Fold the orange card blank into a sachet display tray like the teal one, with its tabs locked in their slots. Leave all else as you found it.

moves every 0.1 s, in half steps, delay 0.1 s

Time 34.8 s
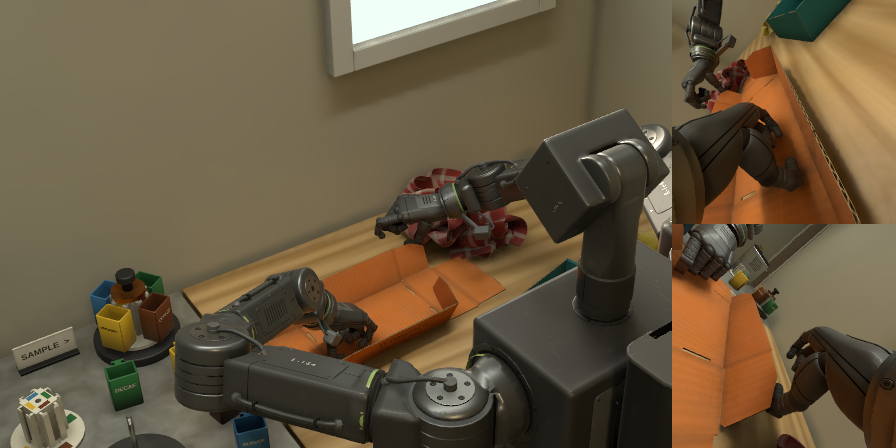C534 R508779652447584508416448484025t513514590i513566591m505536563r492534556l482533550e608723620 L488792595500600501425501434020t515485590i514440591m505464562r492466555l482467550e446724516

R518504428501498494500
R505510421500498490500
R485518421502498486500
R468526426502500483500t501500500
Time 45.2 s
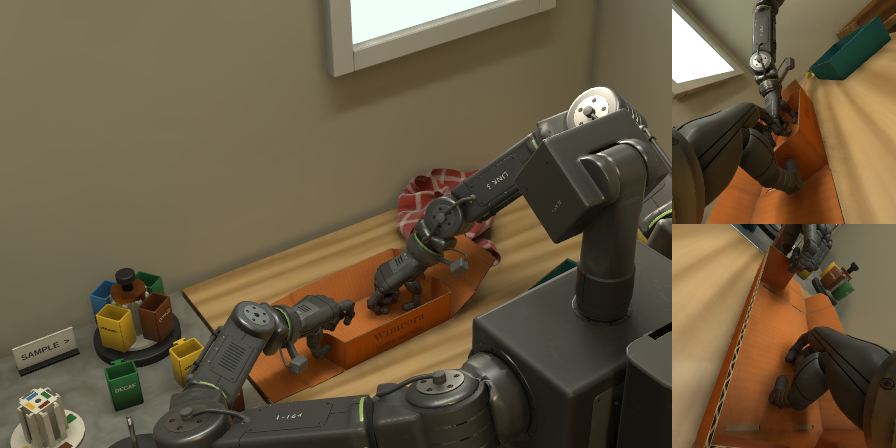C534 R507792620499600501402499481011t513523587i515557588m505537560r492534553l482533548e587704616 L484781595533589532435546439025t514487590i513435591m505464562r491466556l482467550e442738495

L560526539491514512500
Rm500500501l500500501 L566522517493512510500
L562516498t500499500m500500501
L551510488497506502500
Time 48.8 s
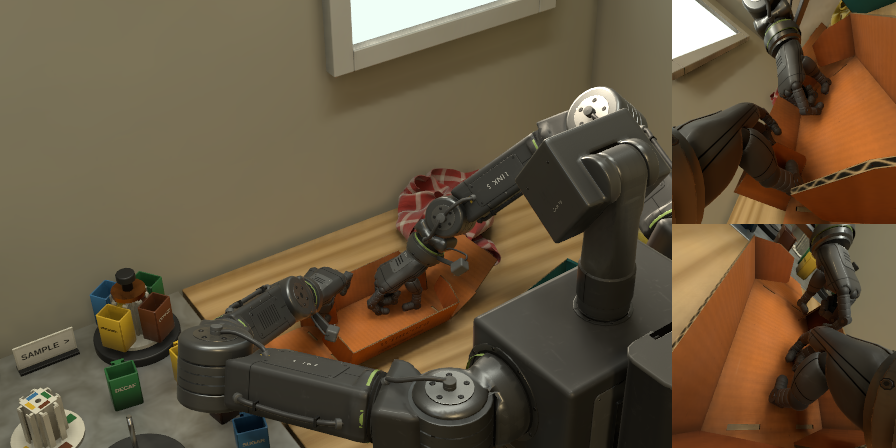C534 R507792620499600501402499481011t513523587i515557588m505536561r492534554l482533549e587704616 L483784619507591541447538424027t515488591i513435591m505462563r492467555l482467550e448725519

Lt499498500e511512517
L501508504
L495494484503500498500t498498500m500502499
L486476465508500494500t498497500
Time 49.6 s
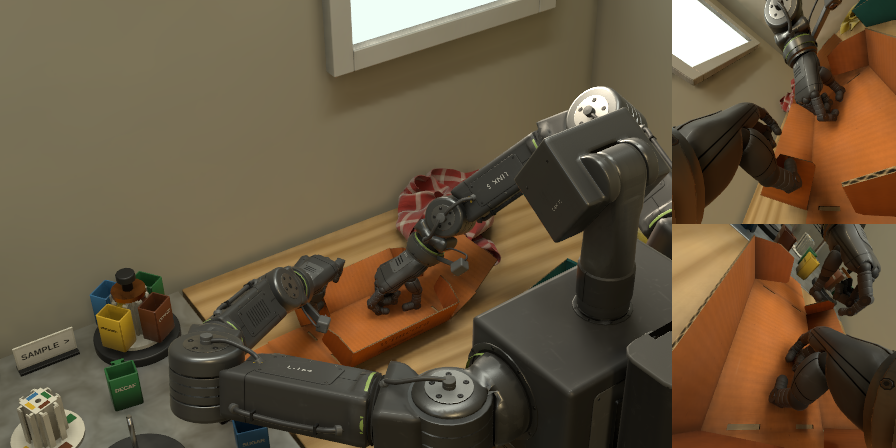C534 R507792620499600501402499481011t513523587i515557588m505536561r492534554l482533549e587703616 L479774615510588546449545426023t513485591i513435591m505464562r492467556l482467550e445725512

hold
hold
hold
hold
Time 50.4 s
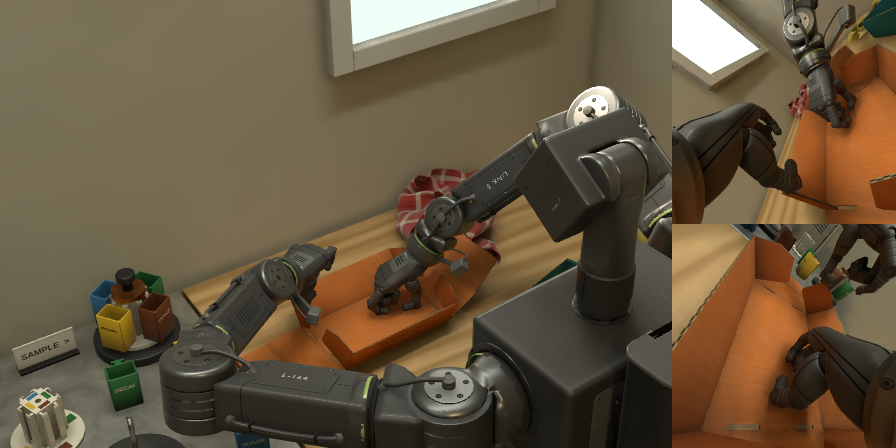C534 R507792620499600501402499481011t513523587i515557588m505536561r492534554l482533549e587703616 L477769614512587548450547428024t513486591i513435591m505463562r492467556l482467550e443724507

L498502504
hold
hold
hold
R506506498 L463502511494500505500e502502506
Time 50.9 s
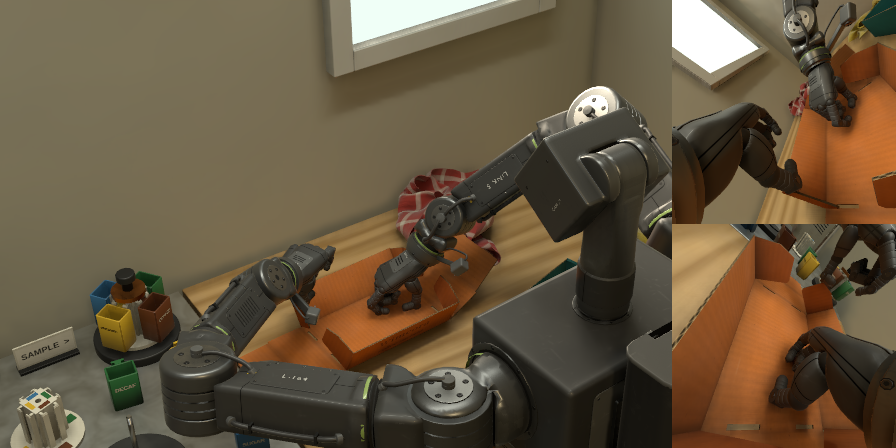C534 R507792620499600501402499481011t513523587i515557588m505536561r492534554l482533549e587703616 L476769614512587548450547428024t513486591i513435591m505463562r492467556l482467550e443725507

R506492498 L431508518490500507500e505510516
R504484499 L429524519490500507500
R504478499i499503502 L453540511494500505500
R503480498 L482560503
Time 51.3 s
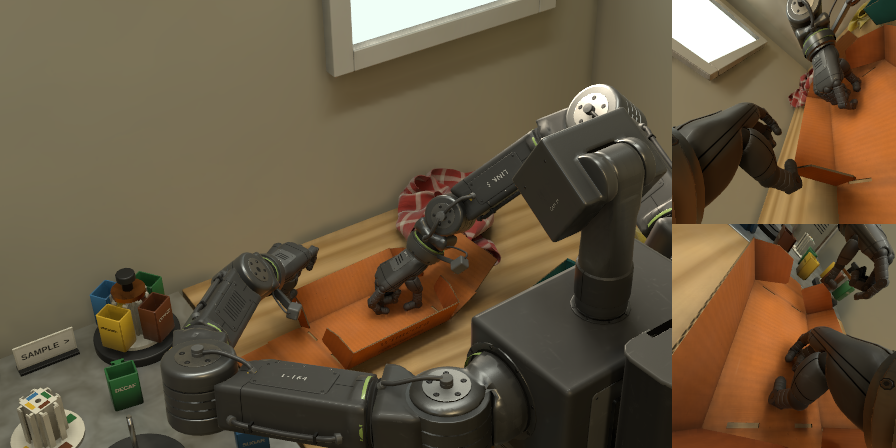C534 R507792620500600500402500481014t513521590i514559590m505536561r492534554l482533549e588702615 L468771617510589544448543426024t513486591i513435591m505463562r492467556l482467550e444726509

Rt501499500m500500501r500499501l500499501 L501568502
Rt500499500 L516554508
Rt500499500 L516530508
hold
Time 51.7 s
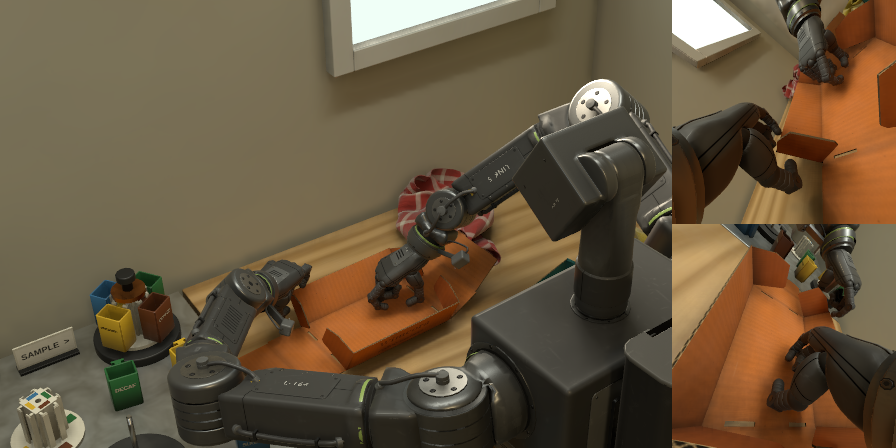C534 R508789620500600500402500481017t514519591i514560591m505536562r492533555l482532550e588700615 L466781618509590543448541425024t513486591i513435591m505463561r492467556l482467550e446733512

L499498496
hold
hold
R502498499 Lm500501502
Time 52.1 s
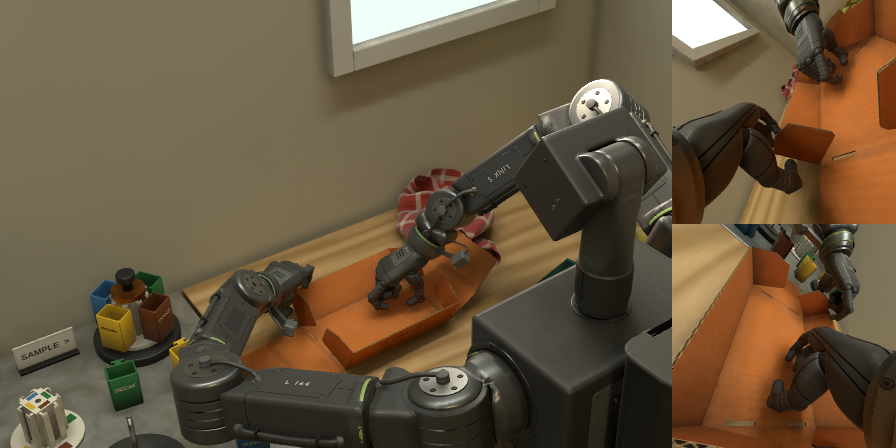C534 R508789620500600500402500481018t514518591i514560591m505536562r492533555l482532550e588700615 L466781618508590543448541425025t513486591i513435591m505463561r492467556l482467550e446733511

hold
L504500499m500501502
R503496498 L514504502
R506496498 L528506506
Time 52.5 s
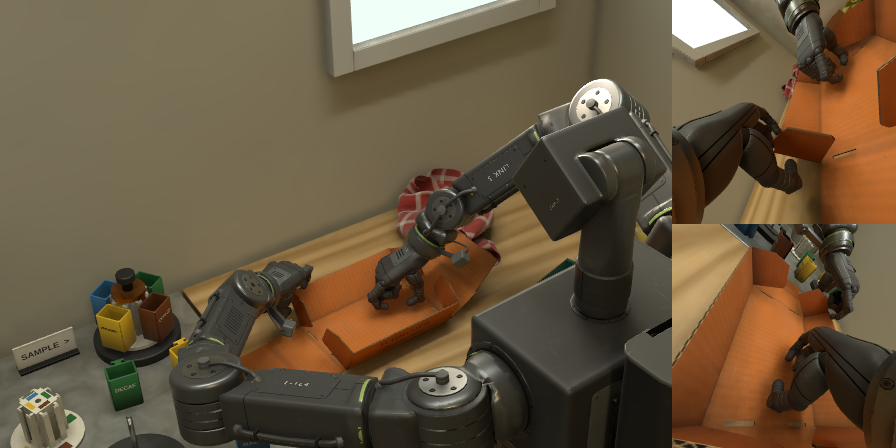C534 R508789620500600500402500481018t514518591i514560591m505536562r492533555l482532550e588700615 L466781618508590543448541425024t513486591i513435591m505464563r492467556l482467550e446733511

R510496497 L543506513
R513498497 L552506515
R522498499 L549506515
R529498498 L539498511
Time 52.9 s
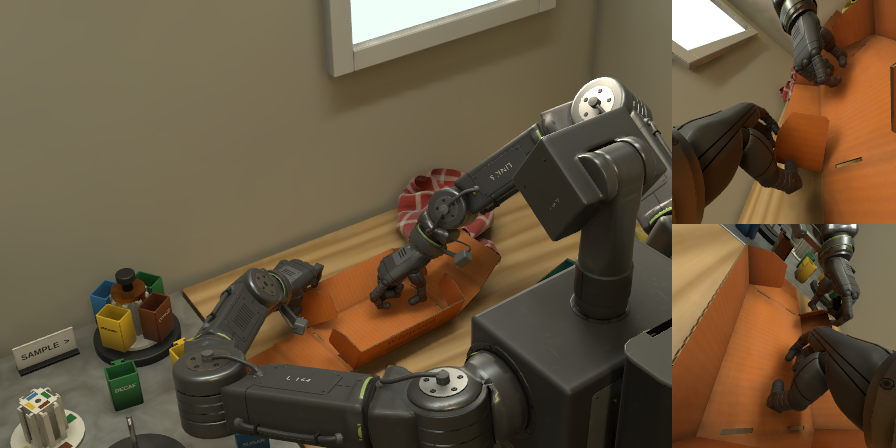C534 R509789620500600500402500481018t514518591i514560591m505536562r492533555l482532550e589699615 L471782620509590543448541425024t513486591i513435591m505464563r492467556l482467550e446732514

R533498497 L524486505
R530498497 L510472500i500499500m500500499
R522500496 L495452491e494468495
R513502497 L485440477497504500500t500501500i500499500e489464479
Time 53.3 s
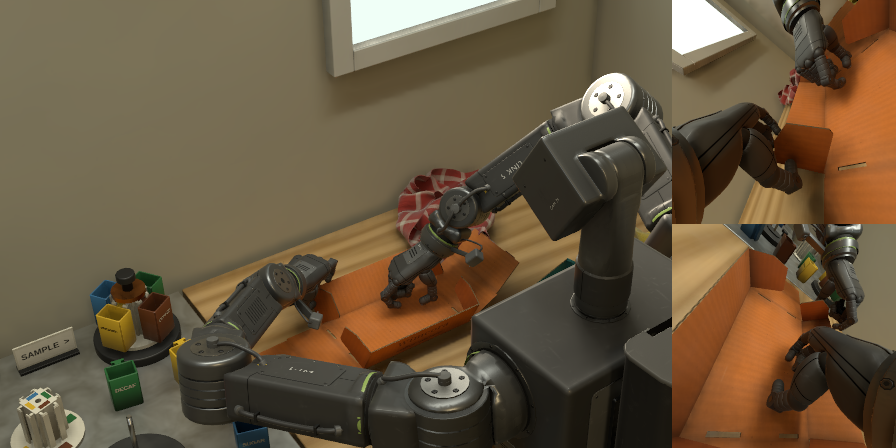C534 R514788620500600500402500481018t514518591i514560591m505536562r492533555l482532550e593698615 L476780622508590543448541425024t513486591i513435591m505464563r492467556l482467550e447729516

R506506498 L473454442490512500500e481478456
R502512499 L464480407480524500500t500502500i500499500e478492439
R500528497 L459504378473532501500t500501500
R500536497 L459514365470538503500t500501500i500499500
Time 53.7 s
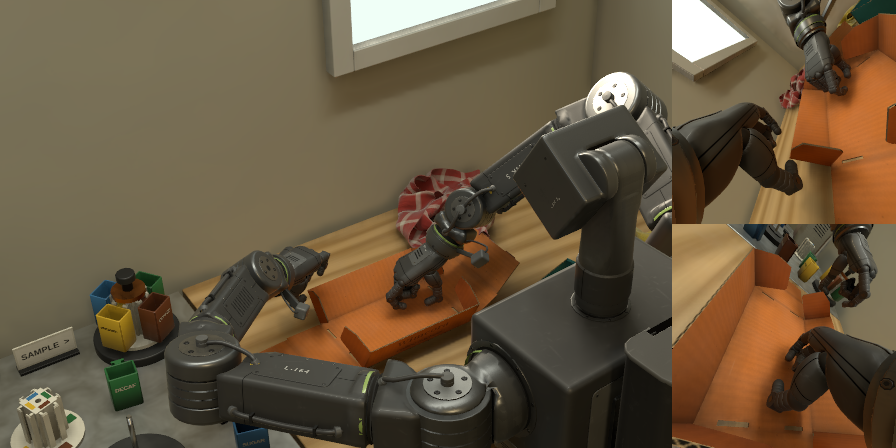C534 R515790620500600500402500481018t514518591i514560591m505536562r492533555l482532550e594700616 L471773611511593536442535427026t513488591i513434591m505464562r492467556l482467550e443725506

R502530499 L464526371470536503500
Ri500501501 L470538389474532505500t500501500i500499500
L476558413478524504500
L480570435482518503500e498518481
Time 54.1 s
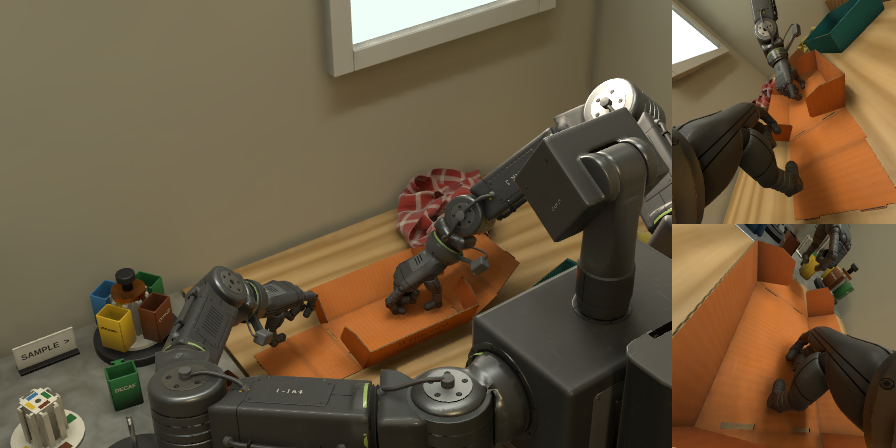C534 R515792620499600500402499481017t514519589i514561590m505536562r492533555l482532550e594701616 L466777592514597520429524434027t513489591i513433591m505464562r492467556l482467550e441725497

Rt500499502i499500503 L485556458488512501500e500510493
Le500506497
Rt500499503i499501504 L498510494
hold
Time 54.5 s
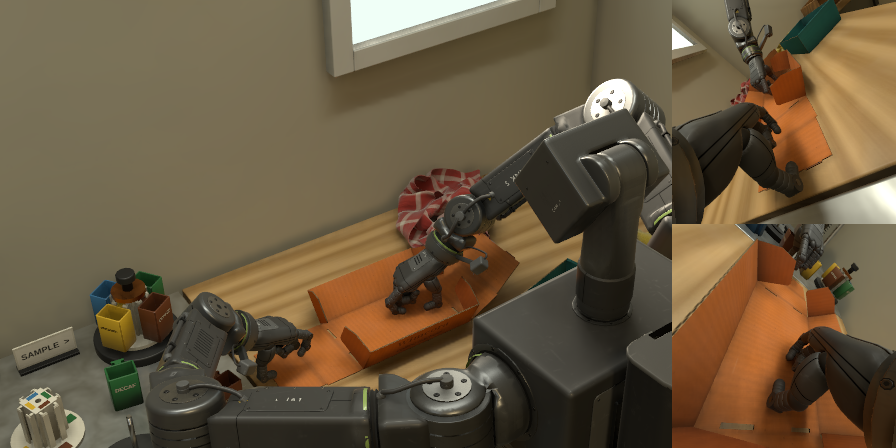C534 R515792620499600500402500481017t514518589i514560590m505536562r492533555l482532550e593701616 L463786583514598512423519439028t513489591i513433591m505464562r492467556l482467550e441728495

R504522499
Rt500499503i499502504
L498508504498502501500
L490526507498508501500
Ri499503504 L492532509500510500500
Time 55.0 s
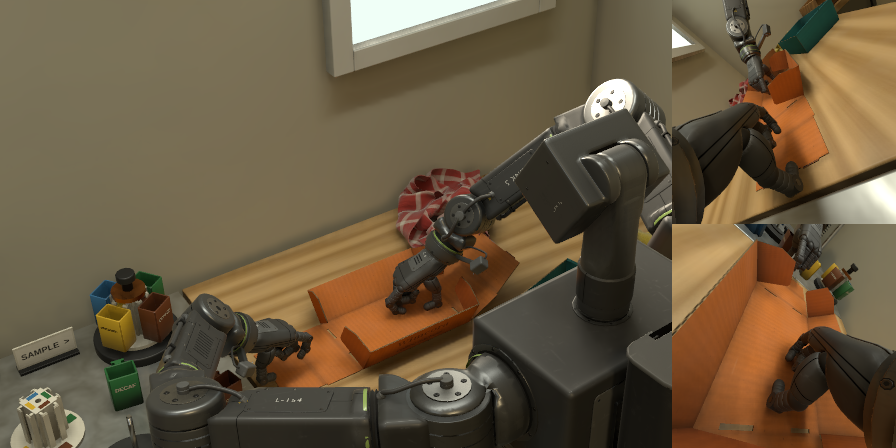C534 R515792620499600500402499481017t514518590i514560590m505536562r492533555l482532550e594701616 L463787582514598511423518439028t513489591i513433591m505464562r492467556l482467550e441728495

Rt500499503 L499526511
Ri499503505 L509514511
Ri499504505 L517506512
L517504512
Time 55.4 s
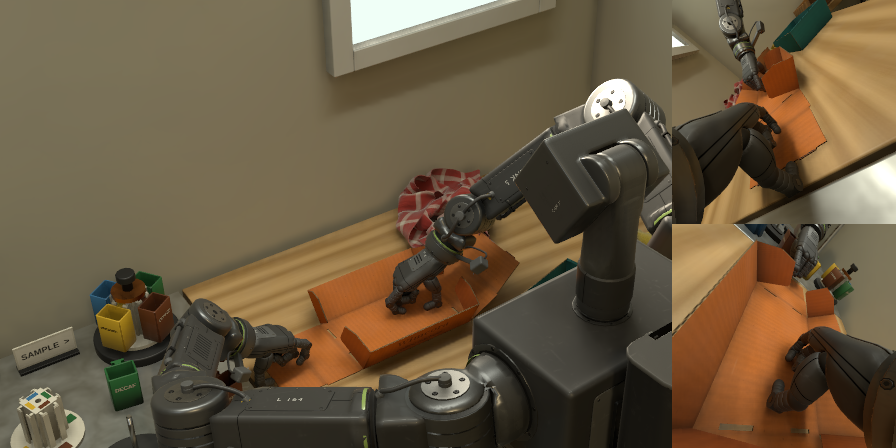C534 R515792620499600501402499481017t514518590i514559591m505536562r492533555l482532550e594701616 L463791584514598511420518443028t513489591i513433591m505464562r492467556l482467550e442731499

R504524499t501499503 L514504512
Ri499505504 L513504510
Rt501500503 L512502509t500497499
Ri499506504 L512496506t499496499
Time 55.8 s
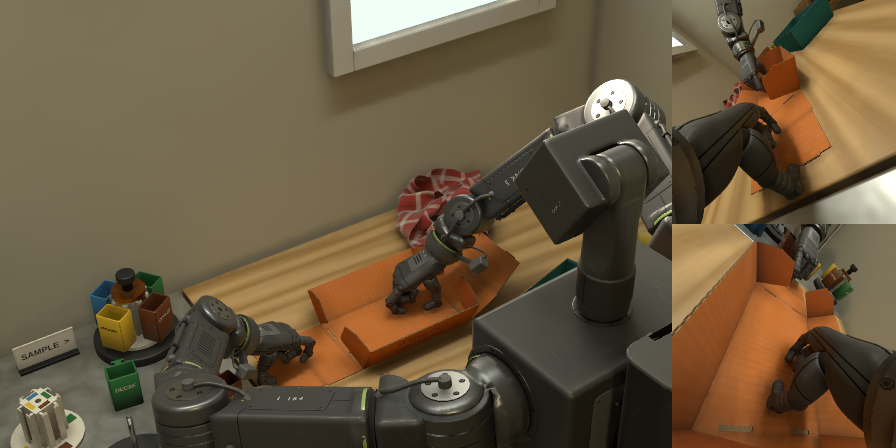C534 R515792620499600501402499481018t514517590i514559591m505536562r492533555l482532550e594701616 L463790585514598511420517443031t514492591i513433591m505464562r492467556l482467550e442730499

Ri499507504 L512488506t499495498
L513478507t499494498
Ri499508504 L517468509t499493497
L523464513t499492497
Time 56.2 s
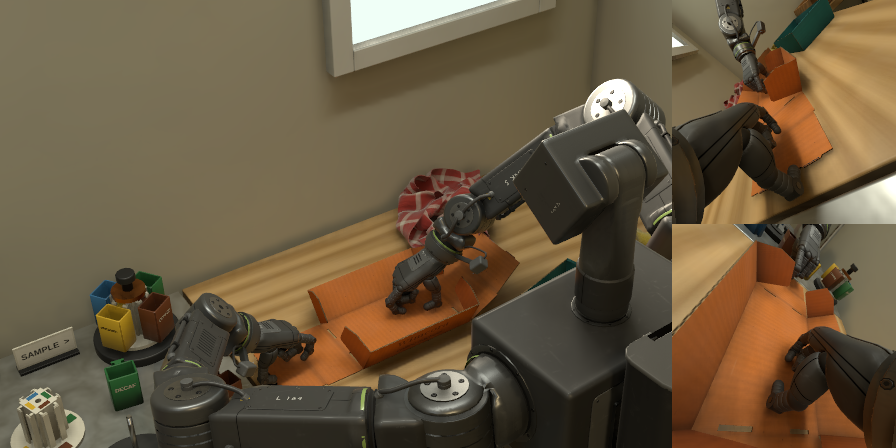C534 R515792620499600501402499481018t514517590i514559591m505536562r492533555l482532550e594701616 L464789585514598511420518443032t513493592i513433591m505464562r492467556l482467550e442730499

Rt501501503 L529462518t499491496e500480510
Ri498509505 L532466518e500478510
L527472515t499490495
Ri498510505 L509486505501502494500t499490496
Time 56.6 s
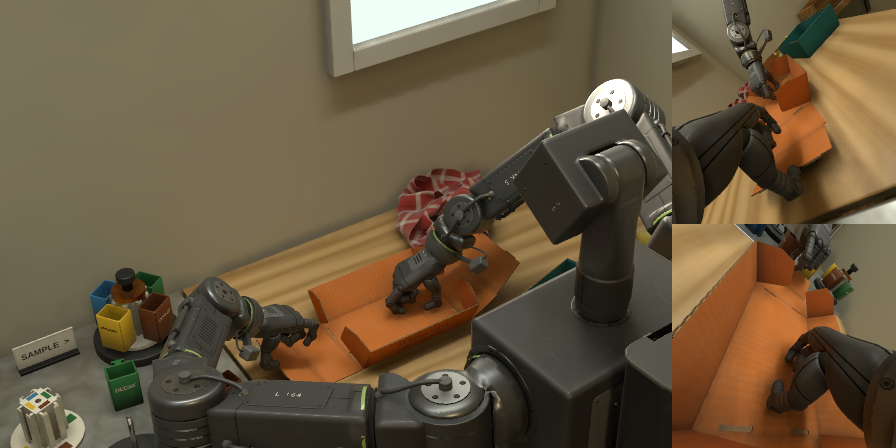C534 R515792620499600501402499481018t514517591i514559591m505536562r492533555l482532550e594701616 L466782586513598511420517442031t513492591i513433591m505464562r492467556l482467550e441726499

L479500489502502493500
L463522481504500492500t500499499
Rt501498503i498510504 L464548480t501504501
L479560489t501506502
